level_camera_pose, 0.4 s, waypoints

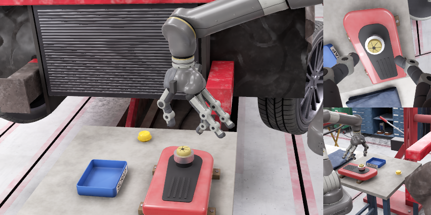R 39 562 1082, 0 100 0, 85 0 -53, 70, tips 0 -48 176, 30 125 157, 0 46 178, -30 125 157. Camera 761, -2 43 90, 100 5 0
R510641520500600500585500447070t500500500i500500500m500500500r500500500

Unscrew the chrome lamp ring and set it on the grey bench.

R509651521500600500585500447070m500500501
